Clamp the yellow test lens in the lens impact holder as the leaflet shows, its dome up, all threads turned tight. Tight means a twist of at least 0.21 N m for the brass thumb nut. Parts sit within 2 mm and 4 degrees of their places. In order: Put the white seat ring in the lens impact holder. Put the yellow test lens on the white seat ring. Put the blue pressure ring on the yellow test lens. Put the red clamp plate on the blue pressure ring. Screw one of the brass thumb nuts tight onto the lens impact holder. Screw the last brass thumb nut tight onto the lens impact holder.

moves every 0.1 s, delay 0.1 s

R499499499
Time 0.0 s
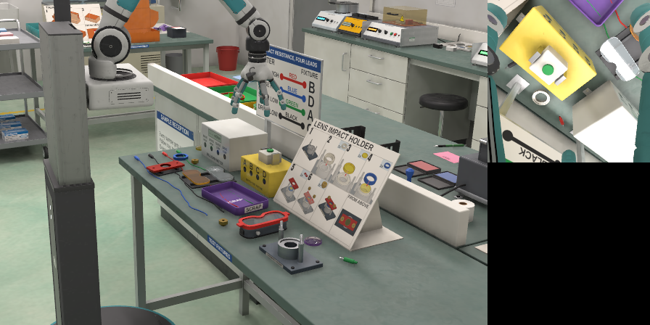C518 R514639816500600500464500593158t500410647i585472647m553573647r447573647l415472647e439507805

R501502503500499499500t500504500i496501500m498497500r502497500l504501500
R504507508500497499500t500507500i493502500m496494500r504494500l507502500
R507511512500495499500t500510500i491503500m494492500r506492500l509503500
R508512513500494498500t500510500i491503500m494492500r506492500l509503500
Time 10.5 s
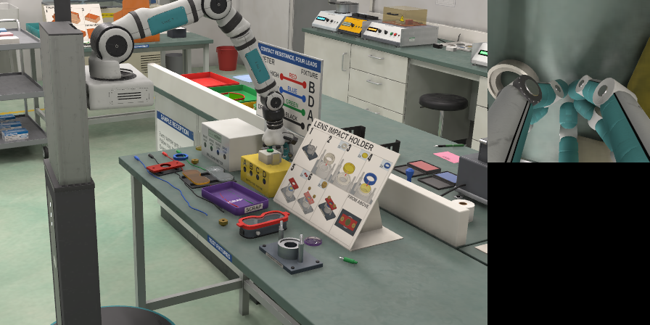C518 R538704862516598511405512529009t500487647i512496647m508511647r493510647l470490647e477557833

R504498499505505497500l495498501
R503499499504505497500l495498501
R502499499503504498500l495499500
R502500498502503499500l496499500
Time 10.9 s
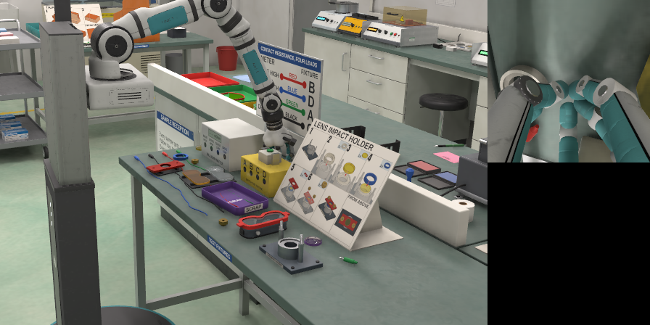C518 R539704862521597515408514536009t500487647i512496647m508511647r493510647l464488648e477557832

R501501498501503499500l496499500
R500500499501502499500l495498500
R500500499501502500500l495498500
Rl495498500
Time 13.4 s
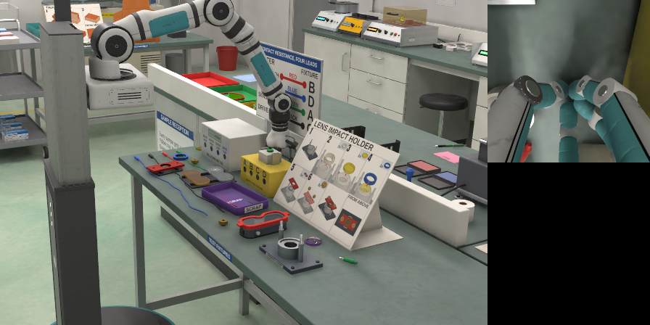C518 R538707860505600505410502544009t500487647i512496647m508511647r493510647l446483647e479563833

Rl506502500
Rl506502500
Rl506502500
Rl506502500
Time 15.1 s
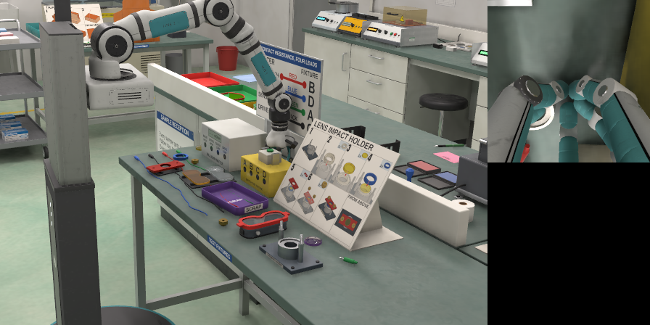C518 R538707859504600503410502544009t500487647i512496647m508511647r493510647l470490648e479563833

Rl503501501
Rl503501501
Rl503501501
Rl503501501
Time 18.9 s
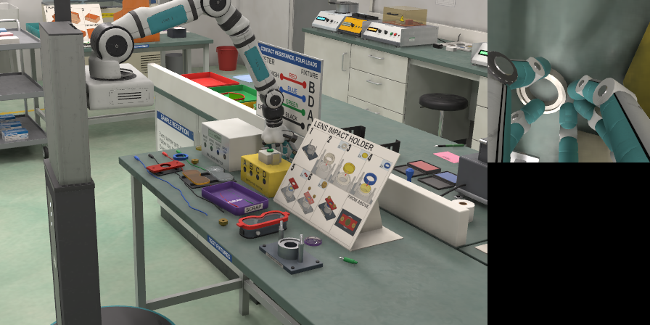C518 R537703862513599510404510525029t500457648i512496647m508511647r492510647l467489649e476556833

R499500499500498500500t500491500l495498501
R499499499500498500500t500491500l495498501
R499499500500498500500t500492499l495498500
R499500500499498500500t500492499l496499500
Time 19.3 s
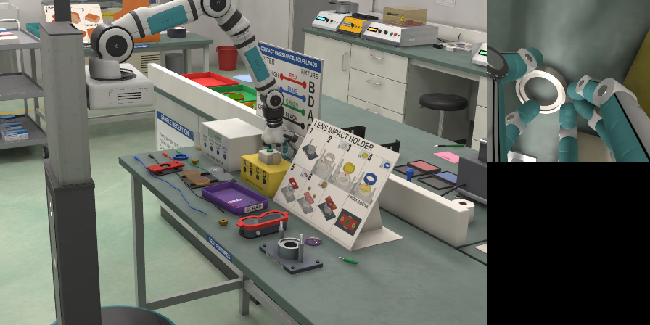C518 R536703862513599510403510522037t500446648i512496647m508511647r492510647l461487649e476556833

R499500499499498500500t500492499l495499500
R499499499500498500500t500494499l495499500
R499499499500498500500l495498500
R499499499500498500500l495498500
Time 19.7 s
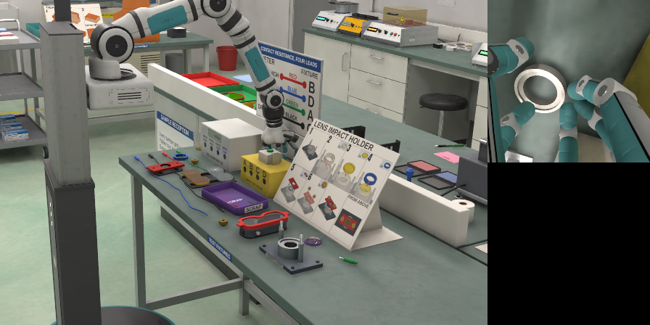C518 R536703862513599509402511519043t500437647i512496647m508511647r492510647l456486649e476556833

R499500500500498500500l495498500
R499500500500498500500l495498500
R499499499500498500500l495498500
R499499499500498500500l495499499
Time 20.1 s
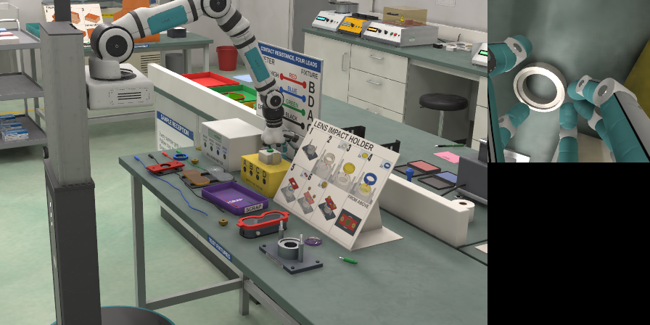C518 R536704862512599509402510516043t500437647i512496647m508511647r492510647l450484649e476557834

R499499499500498500500l496499499
R499500500500498500500l496499499
R500499500499498500500l495498499
R500499499499498500500l495498499
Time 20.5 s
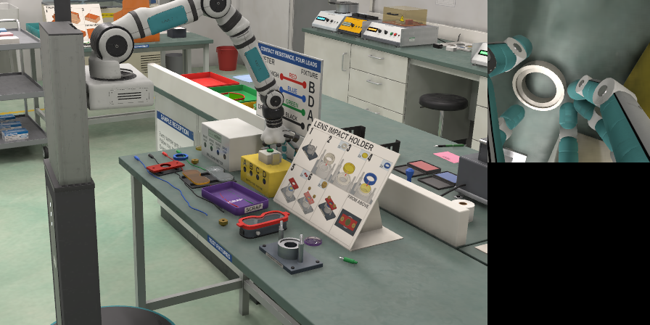C518 R536704863512599509401510513043t500437647i512496647m508511647r492510647l445482648e476557834

R499499499500498500500l495498499
R499500499l494498499
R499500499500498500500l495498499
hold
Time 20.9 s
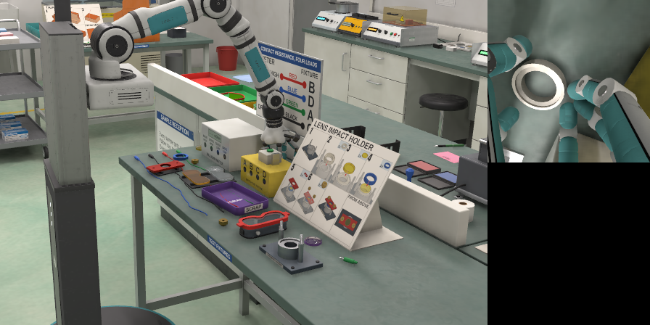C518 R536704863511599509401510511043t500437647i512496647m508511647r492510647l439480647e476557834

R499499500500498500500
R499500500499498501500l499500500
R499503499498497502500
R499504499497497503500
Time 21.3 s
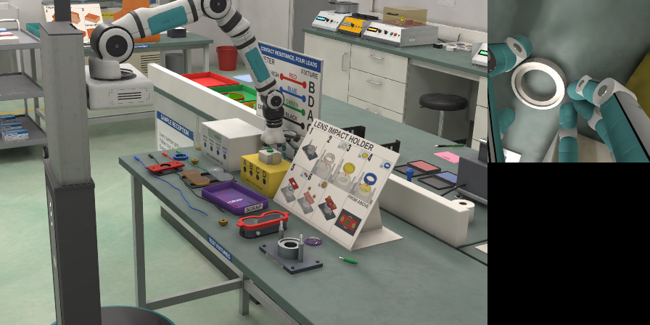C518 R535704863510599508401509507043t500437647i512496647m508511647r492510647l436479647e477558834

R500504500496498503500
R499505500496498503500
R499504500497497503500
R499502500498498502500
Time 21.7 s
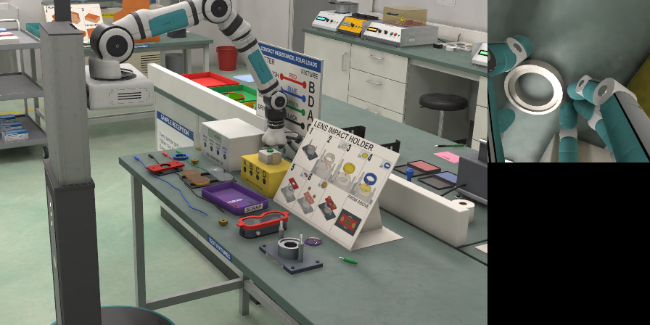C518 R535707863505600503400505503043t500437647i512496647m508511647r492510647l436479647e477562836

R499500499
hold
hold
R502500500
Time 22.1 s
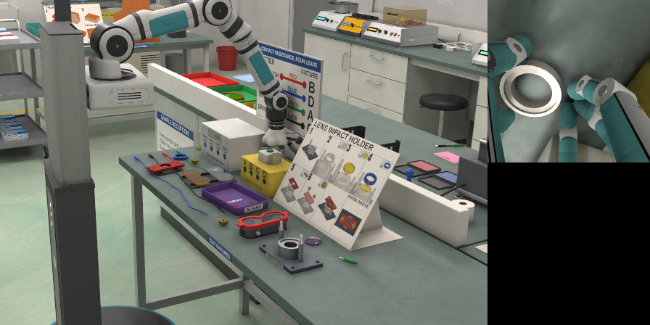C518 R535707863504600502400504502043t500437647i512496647m508511647r492510647l436479647e477563836

R503500501
R502500501
hold
hold
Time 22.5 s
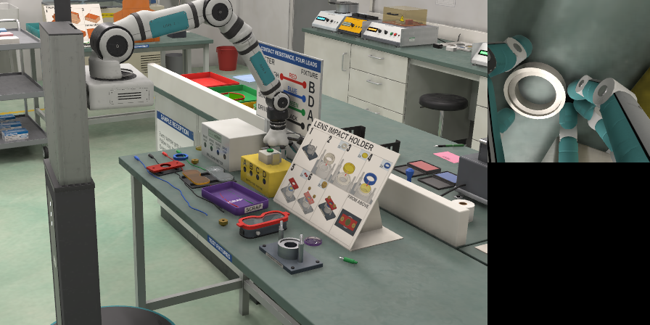C518 R536708864504600502400504502043t500437647i512496647m508511647r492510647l436479647e477564836

hold
Rt500513500i497501500m498497500r502497500l508503501
hold
Rt500512500l508503501
Rt500507500i497502499m498497499r503498499l508502500
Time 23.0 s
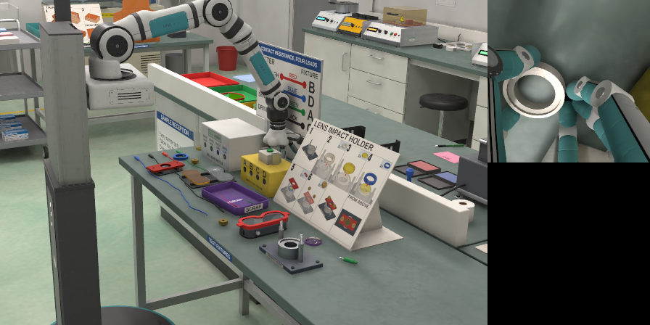C518 R536708864504600502400504502033t500449647i510496648m507509648r493508648l442482648e477564836

Rt500508500l508502500
Rt500510499m498497499r504496498
Rt500512498
Rr504495497
Rr504494496
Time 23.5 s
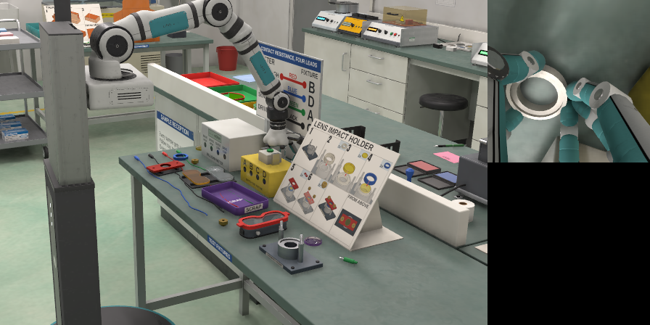C518 R536708864504600502400504502030t500453647i510496648m507509648r494510648l444484648e477564836

Rt500508498r504493496
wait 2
R497496497503504499500
R496493495506507497500
R496489495506507496500
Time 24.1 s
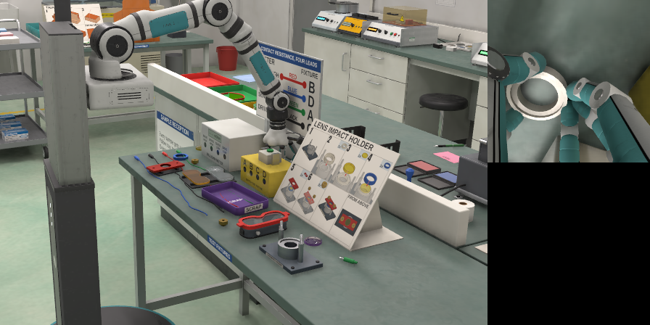C518 R536707863505600504400505506030t500454647i510496648m507509649r494510648l444484648e477561835

R497486496505505496500
R498484497505502497500
R498484498504500498500
R497484498503499498500
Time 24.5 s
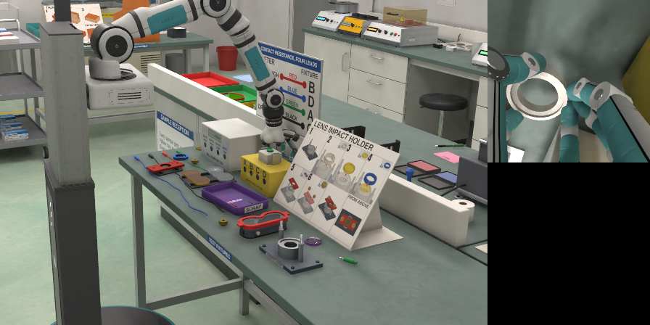C518 R535701862511599511401509512030t500454647i510496648m507509649r494510648l444484648e475554832

R496483498502497497500
R494483497501496497500
R494484497501496498500
R494485496
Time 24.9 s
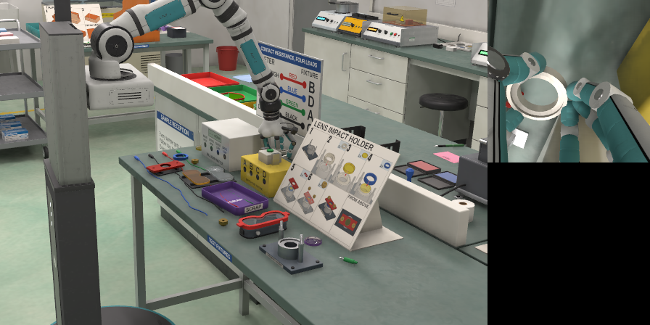C518 R533694862514598514401513508030t500454647i510496648m507509649r494510648l444484648e473546831

R494486496500499499500
R494487495499501500500
R493488495499503501500
R493488494499506501500
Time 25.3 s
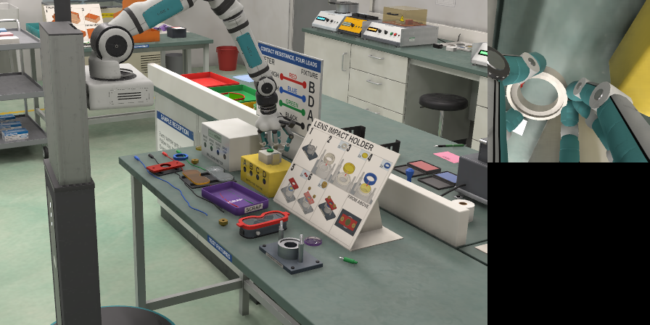C518 R531689860515598514401514508030t500454647i510496648m507509649r494510648l444484648e470541830

R491487492499509502500
R489485489499511503500
R488484486499513504500
R487480484499515504500
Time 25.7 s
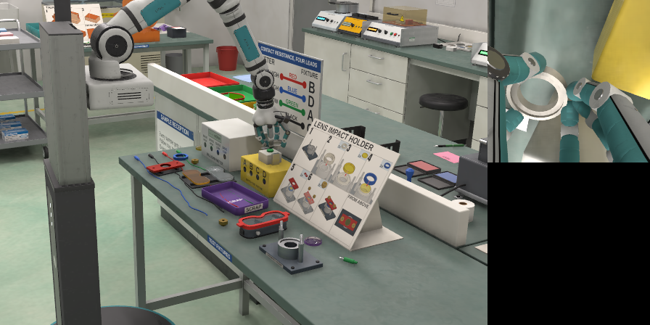C518 R527683857513599511403511521030t500454647i510496648m507509649r494510648l444484648e466535828

R487476483499516503500
R486473482499517503500
R485473480498519504500
R482476473499525506500
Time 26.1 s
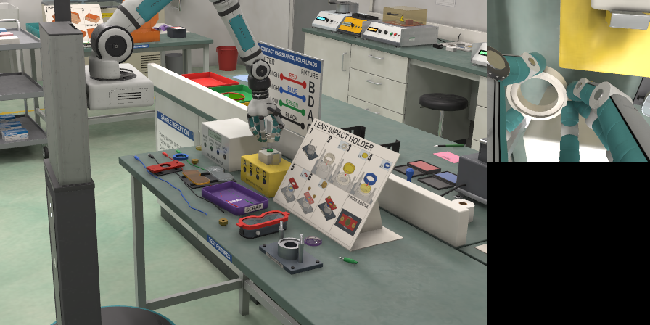C518 R521673850511599506411507545030t500454647i510496648m507509649r494510648l444484648e460525824

R479480464499531506500
R478486456499536506500
R478492453499538506500
R481498452499539505500
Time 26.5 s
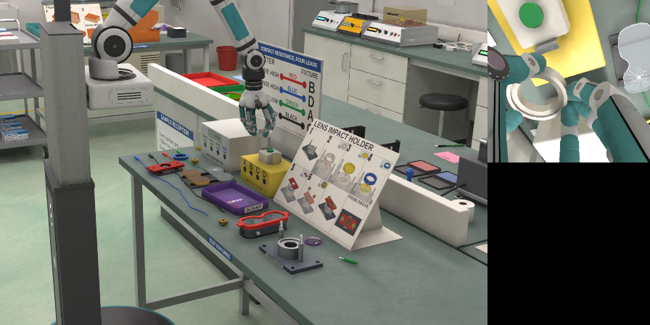C518 R512666834504600502442501581030t500454647i510496648m507509649r494510648l444484648e454518815

R484502453499539504500
R488504458499535502500
R492504466499530501500
R495503480499518500500
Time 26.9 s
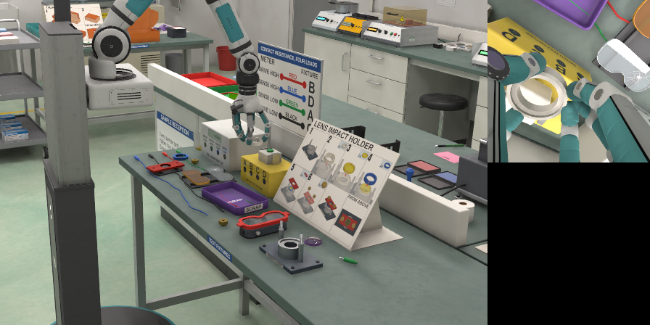C518 R505666815500600501493499600030t500454647i510496648m507509649r494510648l444484648e454516807

hold
hold
hold
hold
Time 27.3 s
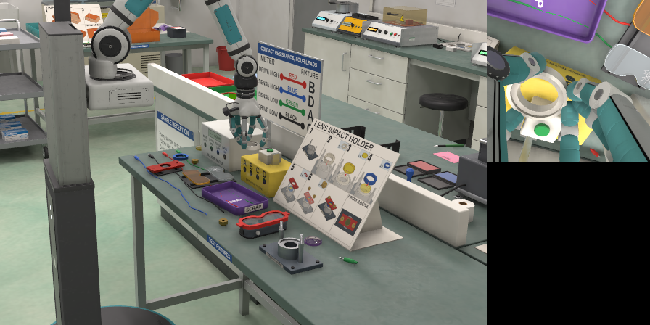C518 R505667812500600500504500600030t500454647i510496648m507509649r494510648l444484648e454516806

hold
B501496500
B502484500
B504468500
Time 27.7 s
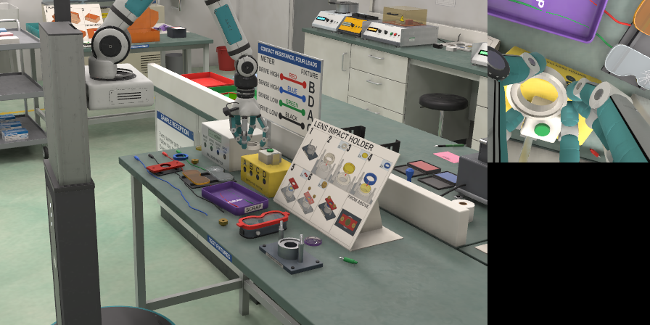C518 R506667810500600499503501600030t500454647i510496648m507509649r494510648l444484648e455516804

B505456500
B505452500
B505457500
B504470500
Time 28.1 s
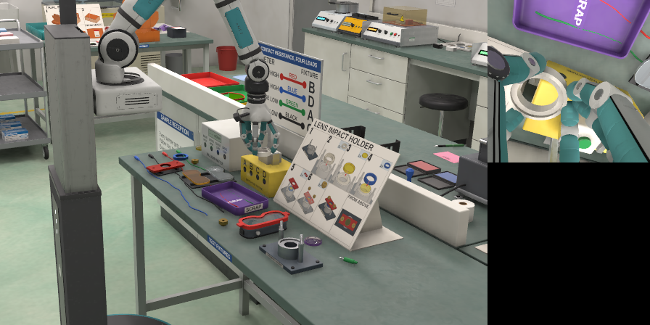C518 R515667791500600500503500600030t500454647i510496648m507509649r494510648l444484648e464516787

B502486500
hold
hold
hold
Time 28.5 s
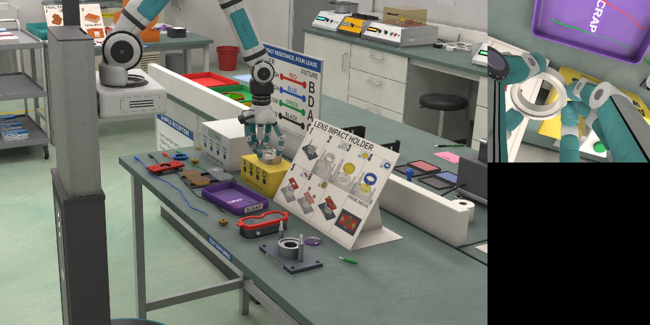C518 R516667790500600500503500600030t500454647i510496648m507509649r494510648l444484648e466516784

hold
hold
hold
hold
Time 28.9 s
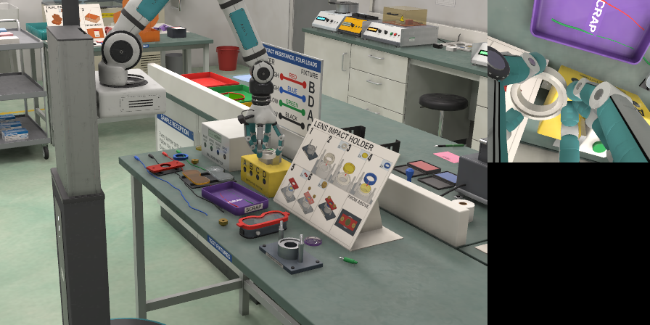C518 R517667789500600500503500600030t500454647i510496648m507509649r494510648l444484648e466516784

hold
R501499490500501500500
R504500480500503500500
R507501468500510500500
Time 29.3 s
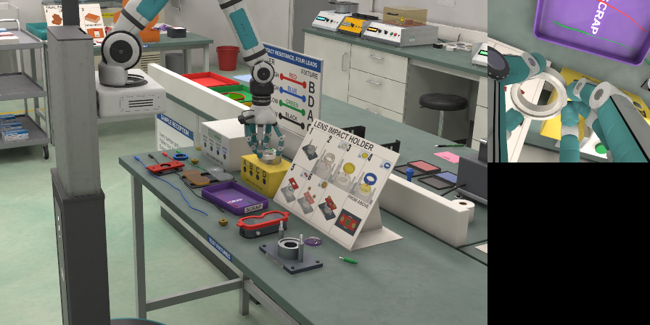C518 R518667785500600500505500600030t500454647i510496648m507509649r494510648l444484648e466517782

R509501459500516500500
R510500454500520500500
R511500454500521499500
R511501454500521499500
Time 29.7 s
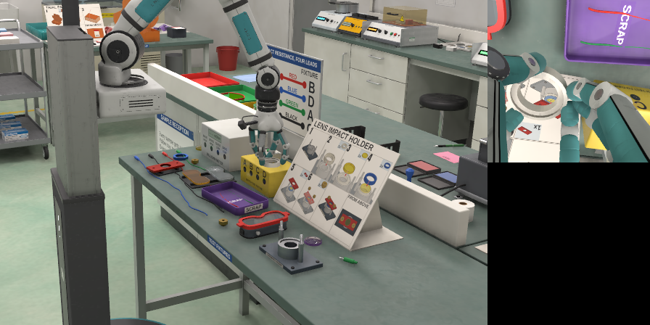C518 R522668767500600500533500595030t500454647i510496648m507509649r494510648l443484648e469519772

R511502454499521500500
R510502454499521500500
R510503454499521500500
R510503454500521500500
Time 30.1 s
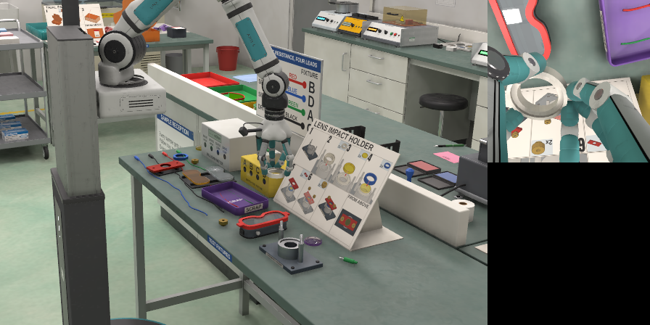C518 R527669747500600500561500579030t500454647i510496648m507509649r494510648l443484648e471523762

R510503454500521500500
R510503454499521500500
R510504454499521500500
R510504454499521499500
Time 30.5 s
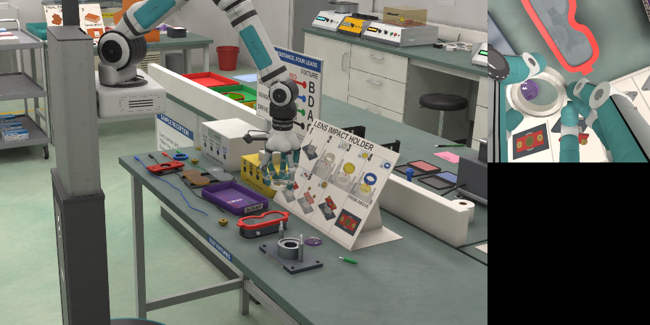C518 R532671727499600500583500556030t500454647i510496648m507509649r494510648l443484648e474529751

R510504454499521499500
R509505455500521500500
R510506456500521500500
R510509457499520500500
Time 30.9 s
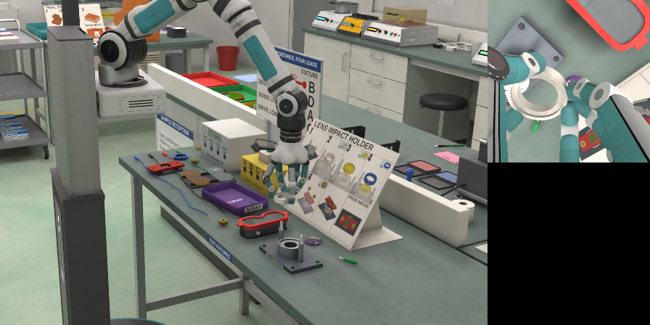C518 R536674707500600501596500527030t500454647i510496648m507509649r494510648l444484648e476537741

R509512459499519499500
R508515467499517499500
R506516476499514500500
R503514486500509500500
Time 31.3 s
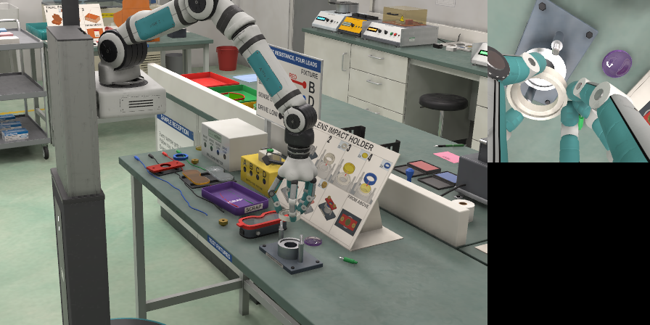C518 R540681692499600500600501502030t500454647i510496648m507509649r494510648l444484648e478548733

R502511492
R500505497
hold
R499498501499500499500
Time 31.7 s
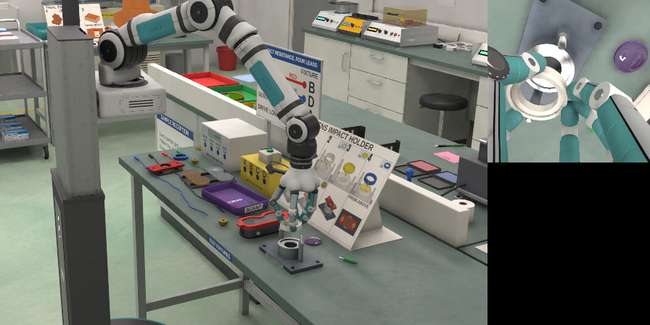C518 R541684689500600501600500499030t500454647i510496648m507509649r494510648l444484648e479552732

hold
hold
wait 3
R498499502
hold
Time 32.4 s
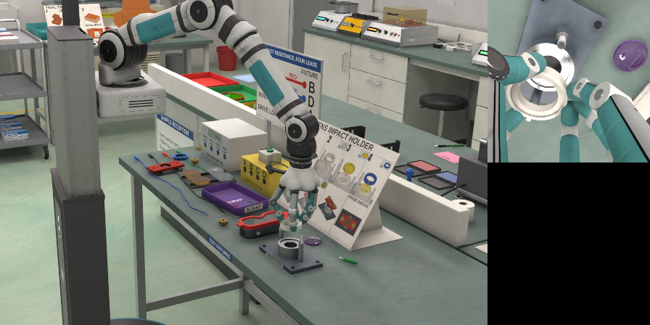C518 R541684690500600500600500499030t500454647i510496648m507509649r494510648l444484648e479552732

hold
hold
R500509501
R500520501
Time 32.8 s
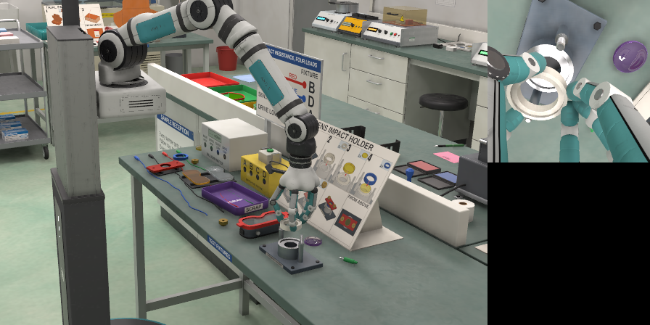C518 R541684690500600500600500499030t500454647i510496648m507509649r494510648l444484648e479551732

R500526501
R500523501
R498515501
R498506500
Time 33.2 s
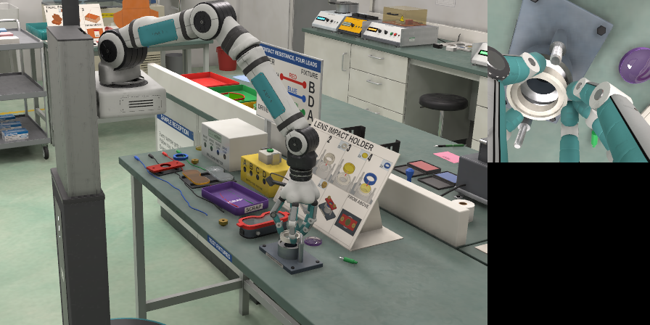C518 R541695690500600500600500499030t500454647i510496648m507509649r494510648l444484648e482560730

R499502500
R500500501
R499500502
hold
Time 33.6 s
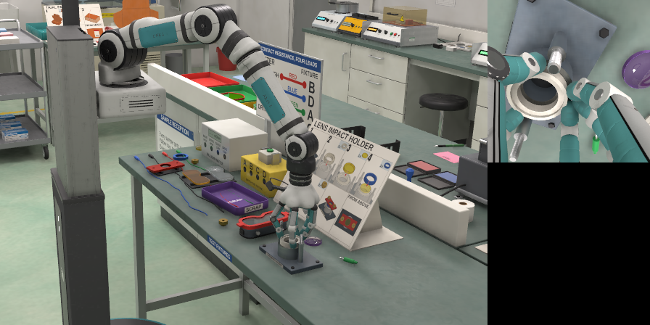C518 R542696690500600500600500499030t500454647i510496648m507509649r494510648l443484648e482561730

R498499500
R498499499
hold
R500499500
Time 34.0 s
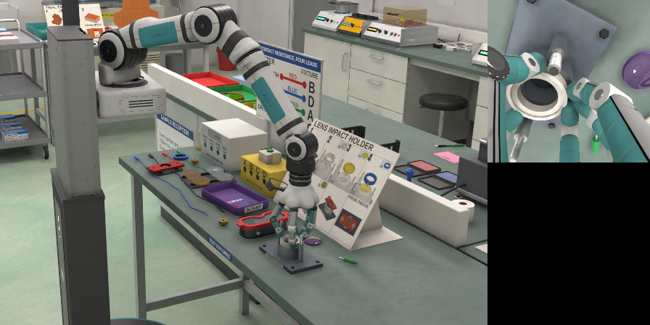C518 R541696690500600500600500499030t500454647i510496648m507509649r494510648l443484648e482561730

hold
R500499502
R499500501
hold
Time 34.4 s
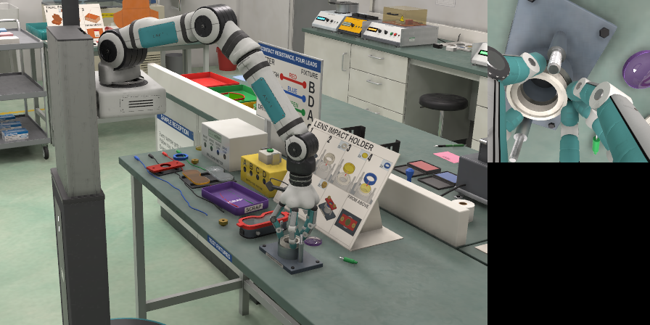C518 R542696690500600500600500499030t500454647i510496648m507509649r494510648l443484648e482561730

R498500501
hold
hold
R497500500
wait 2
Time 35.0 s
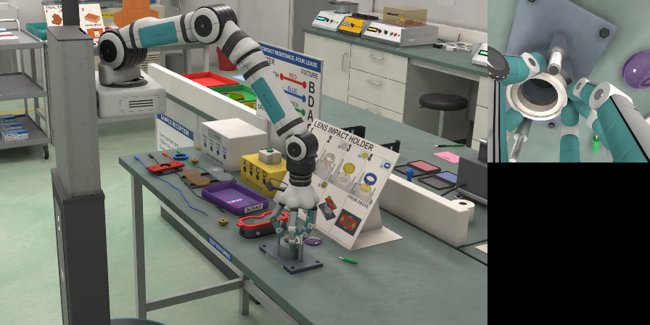C518 R541696690500600500600500499030t500454647i510496648m507509649r495510648l443484648e482561730

R498500501
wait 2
Rt500490500i503499500m502503500r498503500l493498500
Rl492497499
Rt500489500i503500500m502503500l492497499
Rt500495500i504500500m502503500r498503500l498499500
Rt500501500m502503500l502501500
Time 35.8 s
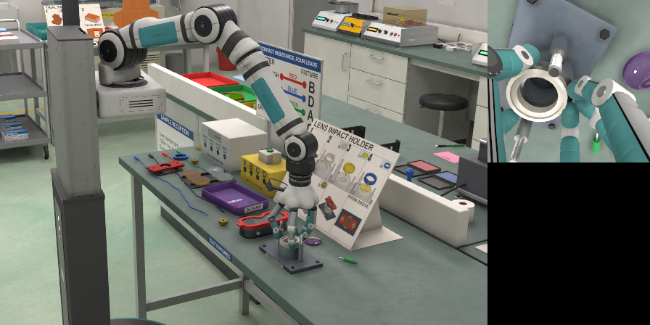C518 R541697690500600500600500499041t500443647i512496647m509512649r494511647l436482647e482561730

Ri504500500m502503500r497503501
Rt500503500m502503500r495505502l503501500
Ri503499500m502503500r494505503
Ri503498500m502503500
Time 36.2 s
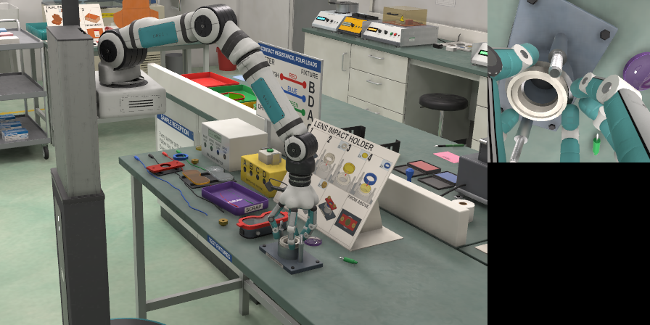C518 R541697690500600500600500499044t500445647i516496647m512515648r492514647l439483647e482561730

Ri503498500r497503502
Rm500501499r498502502
Rm499500499r500501501
R498498500m499499499r501500501
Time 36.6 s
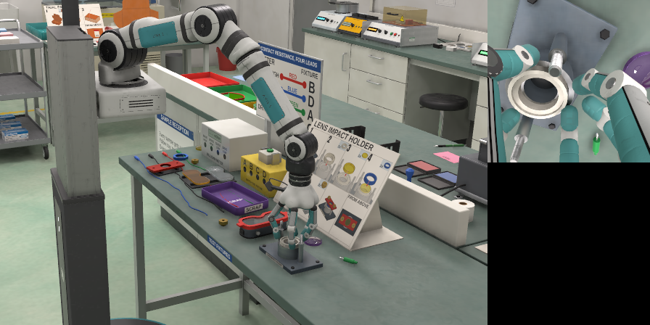C518 R541696690500600500600500499046t500446647i519494647m513517648r491514648l439483648e482561730

R498490501r501500501
R499480501r501500501
R500468500r500500499
R498464501r497502500l500499499
